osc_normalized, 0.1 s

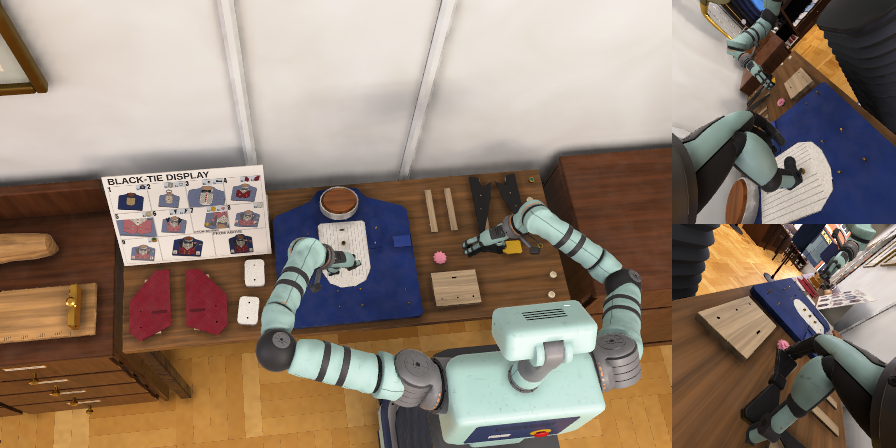R 455 -70 926, 0 5 -100, 0 100 5, 81, tips 13 -21 97, 18 90 104, 3 90 105. L 398 340 1000, 1 -1 -100, -21 98 -1, 11, tips 14 -23 91, 14 -56 92, 5 -36 62. Base. Camera -232 482 2761, 40 -7 -91, -10 -99 3

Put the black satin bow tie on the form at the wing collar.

[0.039, -0.055, 0.006, 0.000, 0.000, 0.000, -1.00, 0.000, 0.000, 0.000, 0.000, 0.000, 0.000, 0.000, 0.000, 0.000, 0.000, 0.000, 0.000, 0.000, 0.000, 0.000, 0.73, 0.000, 0.000, 0.000, 0.000, 0.000, 0.000, 0.000, 0.000, 0.000, 0.000, 0.000, 0.000]
